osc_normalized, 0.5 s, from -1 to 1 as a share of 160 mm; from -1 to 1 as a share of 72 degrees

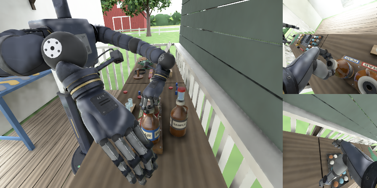R 631 -441 346, 0 0 -100, 95 -30 0, 96, tips 15 -26 115, 21 120 115, 4 120 116, -13 121 113, -28 116 93. L 574 -130 233, 0 -1 -100, 34 94 -1, 34, tips 13 -22 124, 24 -72 125, 6 -72 125, -10 -42 56, -22 -41 51. Base. Camera 753 -597 583, -37 80 -48, 92 39 -6

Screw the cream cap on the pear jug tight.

[0.000, 0.000, 0.000, 0.000, 0.000, 0.000, -1.00, 0.000, 0.000, 0.000, 0.000, 0.000, 0.000, 0.000, 0.000, 0.000, 0.000, 0.000, 0.000, 0.000, 0.000, 0.000, -0.003, -0.001, -0.001, 0.000, 0.000, -0.005, -0.02, -0.008, 0.177, 0.026, 0.014, -0.106, 0.012, 0.000, -0.109, 0.021, 0.001, 0.015, 0.011, 0.000, 0.000, 0.000, 0.000, 0.000, 0.000]
